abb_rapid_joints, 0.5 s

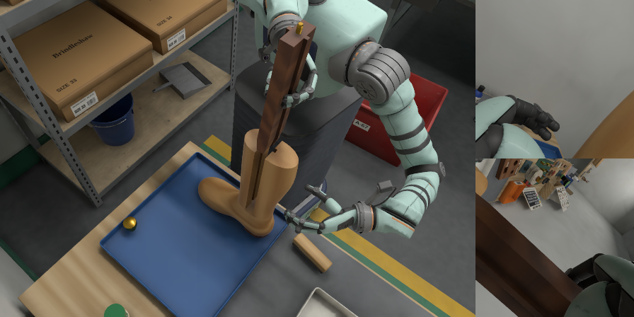R joints 135 27 -76 102 49 -59 26, 416 236 510, 96 26 -6, -26 96 1, 17, tips 12 25 103, 17 54 104, 3 55 104. L joints -9 41 34 124 128 -64 59, 388 328 250, 19 -98 -7, -98 -19 4, 62, tips 13 -2 105, 18 -77 105, 3 -77 105. Torso joints 226. Camera 739 477 934, -39 -38 -84, -75 65 6
T_ROB_R: MoveAbsJ [135.0,27.3,-76.3,102.0,49.2,-58.5,25.9], vmax, fine, tool0;
T_ROB_R: g_MoveTo 17.0;
T_ROB_R: Set_thumb [12.0,24.9,103.0];
T_ROB_R: Set_index [17.4,54.2,104.4];
T_ROB_R: Set_middle [2.9,54.8,103.7];
T_ROB_L: MoveAbsJ [-8.7,41.0,34.5,123.8,127.7,-63.7,59.5], vmax, fine, tool0;
T_ROB_L: g_MoveTo 62.0;
T_ROB_L: Set_thumb [12.6,-2.1,104.5];
T_ROB_L: Set_index [18.1,-76.8,105.4];
T_ROB_L: Set_middle [3.4,-76.6,105.5];
Set_torso [226.2];

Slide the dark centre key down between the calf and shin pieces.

T_ROB_R: MoveAbsJ [134.1,27.1,-76.5,103.0,48.6,-59.8,27.1], vmax, fine, tool0;
T_ROB_R: g_MoveTo 2.0;
T_ROB_R: Set_thumb [14.1,53.3,90.8];
T_ROB_R: Set_index [16.8,33.6,96.0];
T_ROB_R: Set_middle [4.0,43.4,98.4];
T_ROB_L: g_MoveTo 62.4;
T_ROB_L: Set_thumb [12.3,-1.5,104.5];
T_ROB_L: Set_index [18.0,-76.8,105.4];
T_ROB_L: Set_middle [3.4,-76.2,105.4];
